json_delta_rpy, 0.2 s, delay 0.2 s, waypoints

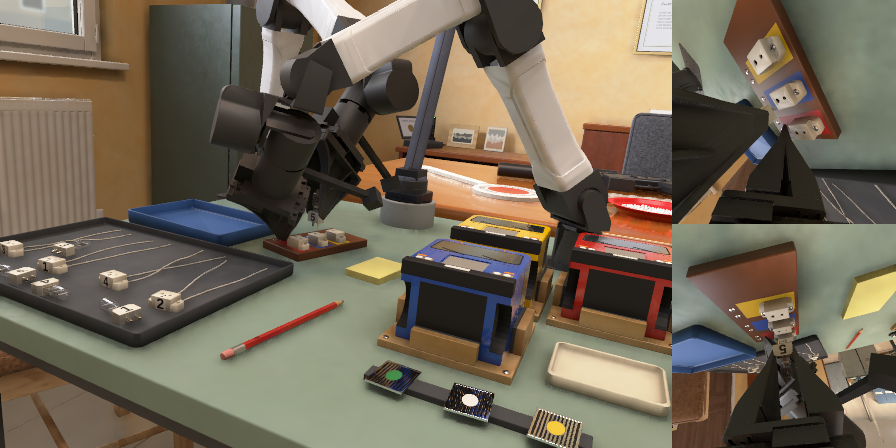R 270 -18 802, 64 -12 -76, 21 98 2, 22. L 305 -53 764, -29 -57 -77, 76 35 -55, 0. Camera 889 394 965, -83 -51 -24, -54 84 7

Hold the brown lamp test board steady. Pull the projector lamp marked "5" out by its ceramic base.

{"right": {"position": {"x": -5.7, "y": -9.6, "z": 25.0}, "rotation": {"roll": -0.1, "pitch": 0.1, "yaw": 0.0}, "grip": 0.18}, "left": {"position": {"x": 0.4, "y": -0.1, "z": 0.1}, "rotation": {"roll": -0.1, "pitch": 0.5, "yaw": 0.3}}}
